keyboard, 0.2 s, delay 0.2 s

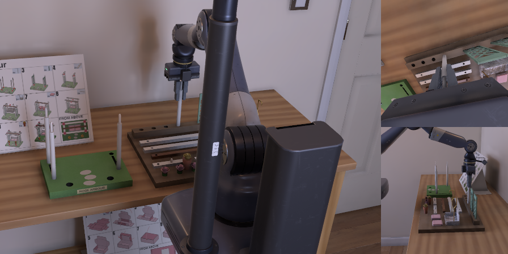R 29 863 1755, 0 100 -1, 93 0 37, 14. Base. Camera 1021, 4 49 87, 100 -8 0

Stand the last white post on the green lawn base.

> a1 r23 x4
